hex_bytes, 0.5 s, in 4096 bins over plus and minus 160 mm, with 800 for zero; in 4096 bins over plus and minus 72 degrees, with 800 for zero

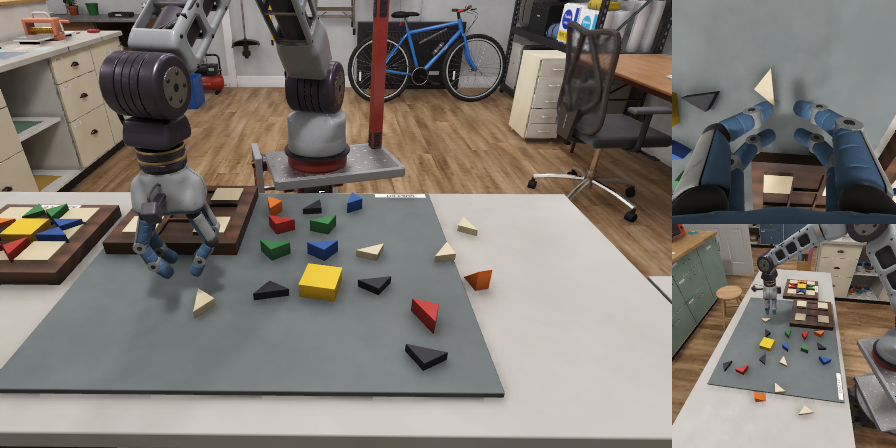R -224 371 531, -1 100 0, -99 -1 -11, 22, tips 18 -19 146, 18 19 146, -18 20 146, -18 -18 146. Camera 443, 0 50 86, 100 0 0

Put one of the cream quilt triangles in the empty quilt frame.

95E71F8747FA7F47D6D8980081B7F88007F48068007D47F4800812806
